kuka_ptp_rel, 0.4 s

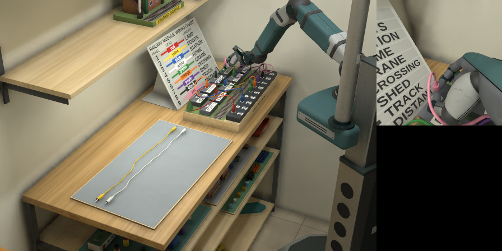R joints 1 62 86 -27 60, 795 26 903, 54 51 -67, 71 -70 3, 2, tips 18 33 107, 19 55 109, 6 45 63. Torso joints 697. Base. Camera -1200 1541 2102, 71 -47 -52, -55 -84 0

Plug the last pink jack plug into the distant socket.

PTP_REL {A1 -0.03, A2 0.34, A3 -0.29, A4 -0.04, A5 0.01}
GRIP(0.1)
